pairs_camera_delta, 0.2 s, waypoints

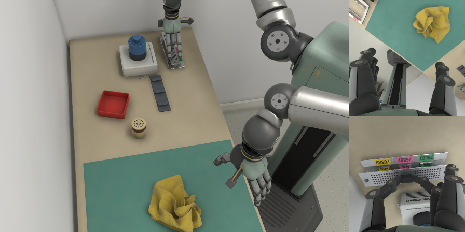R -17 -331 1524, -3 62 78, 22 77 -60, 23, tips 0 -21 144, 23 87 141, 0 19 146, -23 80 144. L 177 169 905, -4 58 81, -74 -56 37, 126, tips 0 76 145, 23 -74 147, 0 -74 147, -23 -74 147. Base. Camera 1101, 4 -58 -81

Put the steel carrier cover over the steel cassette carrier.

R: position x=+0 y=+6 z=+8 rotation rx=+0.0 ry=-0.4 rz=-0.3 grip=-14 thumb thumb_x=+0 thumb_y=+9 thumb_z=-3 index index_x=+0 index_y=+0 index_z=+0 middle middle_x=+0 middle_y=-13 middle_z=-4 ring ring_x=+0 ring_y=+0 ring_z=+0 | L: position x=+0 y=+0 z=+0 rotation rx=+0.0 ry=-0.1 rz=+0.1 | base forward=+0 left=+0 turn_left=+0.0
